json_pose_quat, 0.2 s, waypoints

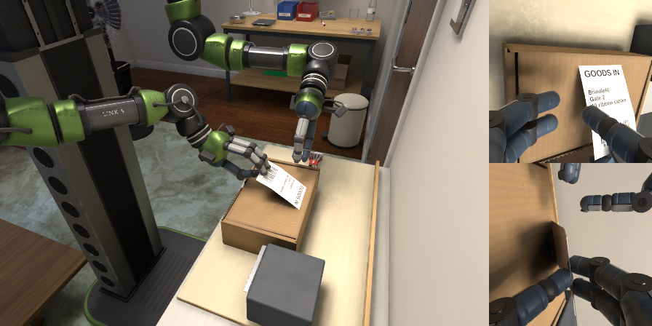R 419 -3 921, 96 0 -28, 28 -1 96, 0, tips 0 -6 144, 12 6 146, -12 6 146. L 486 76 926, 0 -47 -89, 0 -89 47, 20, tips 0 19 146, 12 -18 147, -12 -18 146. Base. Camera 584 -501 1333, -30 74 -60, 93 37 -2
{"right": {"position": [0.419, -0.003, 0.921], "rotation": [0.425, 0.568, 0.562, 0.426], "gripper": 0.000, "thumb": [0.000, -0.006, 0.144], "index": [0.012, 0.006, 0.146], "middle": [-0.012, 0.006, 0.146]}, "left": {"position": [0.486, 0.076, 0.926], "rotation": [0.240, 0.971, 0.000, -0.001], "gripper": 0.020, "thumb": [0.000, 0.019, 0.146], "index": [0.012, -0.018, 0.147], "middle": [-0.012, -0.018, 0.146]}, "base": [0.000, 0.000, 0.000]}

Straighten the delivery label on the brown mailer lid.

{"right": {"position": [0.411, -0.004, 0.907], "rotation": [0.384, 0.597, 0.590, 0.385], "thumb": [0.000, 0.001, 0.141], "index": [0.012, -0.001, 0.142], "middle": [-0.012, 0.000, 0.143]}, "left": {"position": [0.477, 0.018, 0.916], "rotation": [0.241, 0.971, 0.000, -0.001], "thumb": [0.000, 0.019, 0.145], "middle": [-0.012, -0.018, 0.147]}}
